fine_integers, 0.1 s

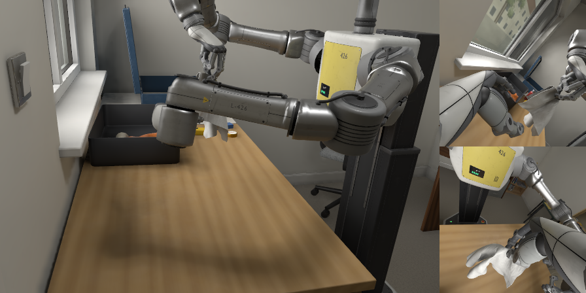R 552 -15 353, 6 -6 -100, -72 69 -9, 0, tips 18 49 132, 27 59 135, 6 57 134, -11 46 60. L 651 156 281, -63 -72 -27, -75 66 0, 68, tips 12 -9 134, 25 -93 135, 7 -93 136, -11 -43 71. Base. Camera 791 1065 551, -24 -90 -36, -97 23 5
55227,-1452,35348,-12248,28543,-1218,0,1840,4862,13211,2738,5932,13521,564,5667,13363,-1086,4621,6025,65080,15571,28118,7769,-17234,5911,6801,1175,-889,13394,2548,-9310,13515,689,-9310,13557,-1100,-4299,7116,0,0,0

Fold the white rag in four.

55227,-1453,35353,-12254,28541,-1218,0,2036,6937,12211,2242,4664,12992,527,4715,12804,-1083,4577,6037,65084,14198,28723,7649,-17125,5867,6695,1204,-862,13394,2548,-9210,13515,704,-9329,13559,-1099,-4311,7081,1,-4,0
